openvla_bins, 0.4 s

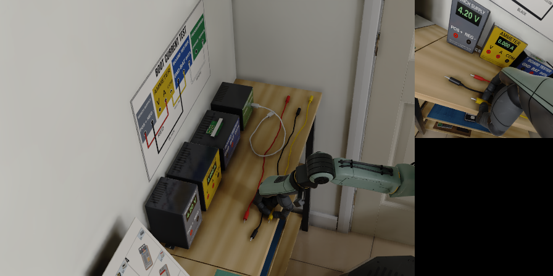R 194 233 1738, 1 79 61, -84 -32 44, 0, tips 22 42 128, 25 67 131, 8 52 82, -13 49 74. Base. Camera 1389, -8 -71 -70

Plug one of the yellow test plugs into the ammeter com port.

128 124 124 128 128 128 1 128 128 128 128 128 128 128 129 124 128 130 124 128 128 128
